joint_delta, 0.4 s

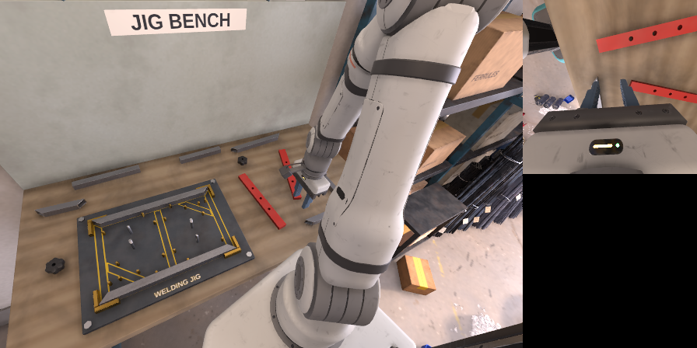R joints 45 17 143 1 20 -123, 281 -222 84, 0 1 -100, 97 -22 0, 38. Torso joints 562. Base. Camera 57 222 671, 46 -51 -73, -64 -76 12

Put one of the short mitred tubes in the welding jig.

R668536442485520346500 B500500500
